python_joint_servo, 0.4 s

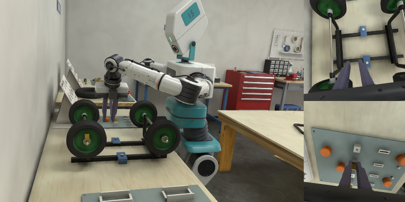R joints 100 68 -112 100 109 -69 -70, 435 -308 44, -3 31 -95, -99 -10 0, 15. L joints 97 63 -83 92 108 -93 -50, 479 307 194, 4 -30 -95, -99 -15 0, 27. Torso joints 348. Base. Camera 507 1422 533, -18 -96 -22, -98 17 8
right.servo_j([1.745, 1.185, -1.959, 1.748, 1.895, -1.211, -1.217])
right.gripper.move(0.015)
left.servo_j([1.700, 1.108, -1.442, 1.604, 1.885, -1.620, -0.873])
left.gripper.move(0.027)
torso.move(0.348)
base.move(0.000, 0.000, 0.000)

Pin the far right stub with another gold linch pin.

right.servo_j([1.777, 1.188, -1.930, 1.755, 1.910, -1.265, -1.198])
right.gripper.move(0.000)
left.servo_j([1.700, 1.107, -1.442, 1.603, 1.885, -1.620, -0.873])
